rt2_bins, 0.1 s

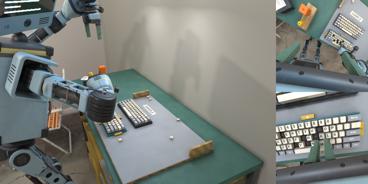R 321 -294 933, 15 -4 -99, -23 -97 0, 13. L 427 -70 1316, 0 0 -100, 0 -100 0, 110. Base. Camera -163 -1144 1516, 58 70 -43, 75 -66 -5

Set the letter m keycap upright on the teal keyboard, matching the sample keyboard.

0 128 129 127 127 128 126 235 128 128 128 128 128 128 0 128 128 128
